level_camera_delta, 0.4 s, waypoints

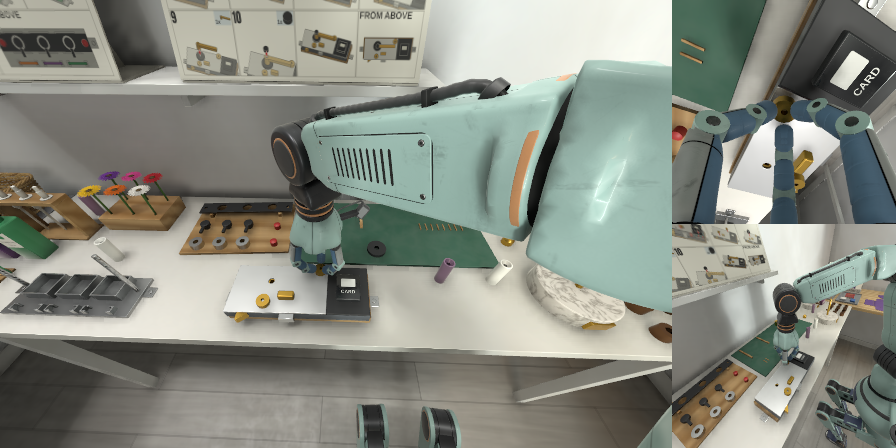R -33 386 266, 0 100 0, -9 0 -100, 15, tips 0 -16 147, 14 8 147, -14 8 146. Base. Head 3 45. Camera 468, 0 71 70, 100 0 0

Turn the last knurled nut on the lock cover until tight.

R500508500500443500499t500500501i500501501m500500500 B500500500
